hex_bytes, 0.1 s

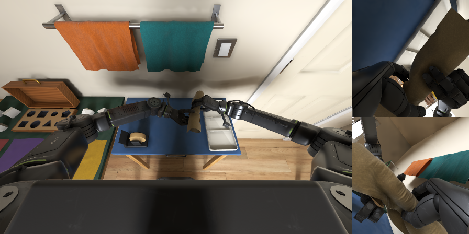R 90 473 349, -76 61 21, -59 -79 16, 5, tips 15 29 103, 20 47 105, 5 46 105, -8 36 47, -18 35 43. L 90 469 298, 88 -41 -24, -39 -91 11, 54, tips 13 -6 104, 20 -73 105, 5 -72 105, -8 -34 55, -18 -33 48. Base. Head 0 58. Camera 1438, 0 85 53, 100 0 0

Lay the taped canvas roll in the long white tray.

800800800800800800FFF80080080080080080080080080080080080080080080080080080080080080054C80080080080080080080080080080080080080D80C80E800800800800800
